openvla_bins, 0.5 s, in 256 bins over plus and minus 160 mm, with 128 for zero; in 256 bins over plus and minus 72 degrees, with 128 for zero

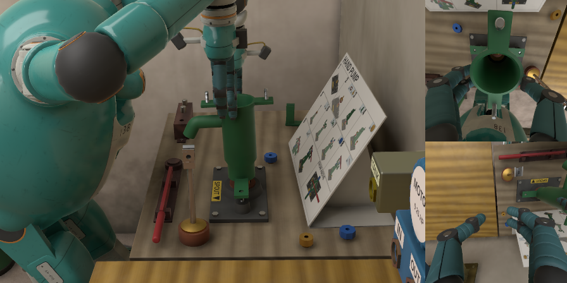R 18 -68 1102, 5 89 44, 6 -45 89, 36, tips 0 -27 145, 12 26 146, -12 26 146. L 45 -82 1365, 5 89 46, -5 46 -89, 67, tips 0 43 145, 12 -43 147, -12 -38 147. Base. Camera 757, -4 -90 -44

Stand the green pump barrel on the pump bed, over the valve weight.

128 128 128 128 128 128 74 128 128 128 128 128 128 128 128 128 129 134 131 128 128 128 104 128 128 128 128 128 128 128 128 128 128 128 128
